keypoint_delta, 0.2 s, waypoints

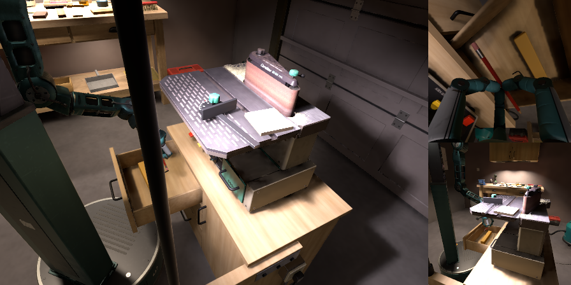R -180 686 725, 24 97 11, -80 13 58, 4, tips 0 -8 137, 12 7 137, -7 4 137. Camera 1344, 2 64 77, 100 -4 0

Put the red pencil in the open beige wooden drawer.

R500522500496501503504500497t500503497i495497498m504498497
